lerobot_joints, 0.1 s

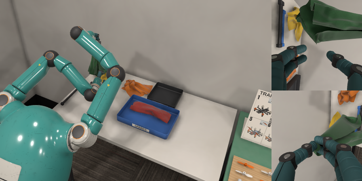R joints 153 43 -71 80 70 -95 -112, 625 2 383, 79 -1 -62, -62 2 -79, 0, tips 0 -6 146, 12 3 147, -12 4 148. L joints 150 22 -99 105 -131 110 125, 558 -61 197, 94 26 -20, 19 6 98, 40, tips 0 29 145, 12 -28 147, -12 -28 147. Torso joints 315. Base. Camera -546 -745 1163, 71 29 -64, 42 -91 5
{"right_j1.pos": 152.7, "right_j2.pos": 42.7, "right_j3.pos": -70.5, "right_j4.pos": 79.8, "right_j5.pos": 70.2, "right_j6.pos": -94.9, "right_j7.pos": -111.8, "right_grip.pos": 0, "right_thumb_x.pos": 0.0, "right_thumb_y.pos": -6.3, "right_thumb_z.pos": 145.7, "right_index_x.pos": 11.5, "right_index_y.pos": 3.2, "right_index_z.pos": 147.0, "right_middle_x.pos": -11.5, "right_middle_y.pos": 4.0, "right_middle_z.pos": 147.8, "left_j1.pos": 150.5, "left_j2.pos": 22.2, "left_j3.pos": -98.8, "left_j4.pos": 104.5, "left_j5.pos": -130.9, "left_j6.pos": 110.2, "left_j7.pos": 124.6, "left_grip.pos": 32, "left_thumb_x.pos": 0.0, "left_thumb_y.pos": 28.9, "left_thumb_z.pos": 145.4, "left_index_x.pos": 11.5, "left_index_y.pos": -28.3, "left_index_z.pos": 146.6, "left_middle_x.pos": -11.5, "left_middle_y.pos": -28.0, "left_middle_z.pos": 146.6, "t1.pos": 315.2, "forward.pos": 0.0, "left.pos": 0.0, "turn_left.pos": 0.0}

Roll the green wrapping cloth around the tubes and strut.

{"right_j1.pos": 152.7, "right_j2.pos": 42.7, "right_j3.pos": -70.5, "right_j4.pos": 79.9, "right_j5.pos": 70.2, "right_j6.pos": -94.9, "right_j7.pos": -111.7, "right_grip.pos": 0, "right_thumb_x.pos": 0.0, "right_thumb_y.pos": 20.7, "right_thumb_z.pos": 129.0, "right_index_x.pos": 11.5, "right_index_y.pos": -17.8, "right_index_z.pos": 135.4, "right_middle_x.pos": -11.5, "right_middle_y.pos": -20.1, "right_middle_z.pos": 134.8, "left_j1.pos": 150.5, "left_j2.pos": 22.2, "left_j3.pos": -98.8, "left_j4.pos": 104.5, "left_j5.pos": -130.9, "left_j6.pos": 110.2, "left_j7.pos": 124.6, "left_grip.pos": 32, "left_thumb_x.pos": 0.0, "left_thumb_y.pos": 28.8, "left_thumb_z.pos": 145.5, "left_index_x.pos": 11.5, "left_index_y.pos": -28.2, "left_index_z.pos": 146.7, "left_middle_x.pos": -11.5, "left_middle_y.pos": -27.9, "left_middle_z.pos": 146.6, "t1.pos": 315.2, "forward.pos": 0.0, "left.pos": -0.2, "turn_left.pos": 0.0}
